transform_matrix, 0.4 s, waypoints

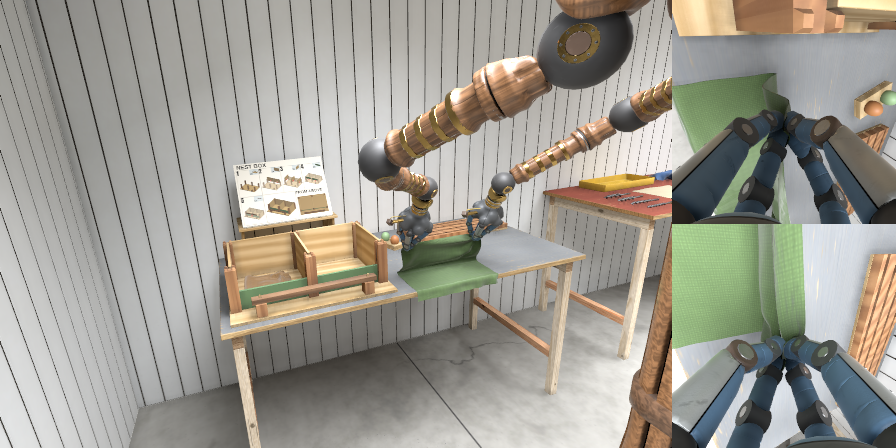R 834 -160 139, 50 -1 -86, 60 -72 36, 2, tips 0 -11 181, 8 1 179, 1 11 184, -10 -3 184. L 832 155 151, 46 -1 -89, 64 70 32, 0, tips 0 11 182, 12 0 182, 0 -6 182, -14 3 175. Base. Camera -406 814 683, 92 -27 -30, -30 -95 -7
right matrix: 0.622 0.601 0.503 0.834 0.699 -0.715 -0.010 -0.160 0.354 0.358 -0.864 0.139; gripper: 0.002; thumb: 0.000 -0.011 0.181; index: 0.008 0.001 0.179; middle: 0.001 0.011 0.184; ring: -0.010 -0.003 0.184
left matrix: -0.621 0.635 0.459 0.832 0.713 0.701 -0.006 0.155 -0.325 0.324 -0.888 0.151; gripper: 0.000; thumb: 0.000 0.011 0.182; index: 0.012 0.000 0.182; middle: 0.000 -0.006 0.182; ring: -0.014 0.003 0.175
base: 0.000 0.000 0.000

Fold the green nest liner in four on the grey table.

right matrix: 0.603 0.585 0.542 0.811 0.703 -0.711 -0.014 -0.160 0.377 0.390 -0.840 0.120; gripper: 0.000; thumb: 0.000 0.027 0.153; index: -0.037 0.000 0.140; middle: 0.000 -0.046 0.139; ring: 0.047 0.000 0.139
left matrix: -0.615 0.629 0.475 0.808 0.713 0.701 -0.005 0.156 -0.336 0.336 -0.880 0.134; thumb: 0.000 -0.027 0.153; index: -0.040 0.000 0.139; middle: 0.000 0.046 0.140; ring: 0.019 0.000 0.148
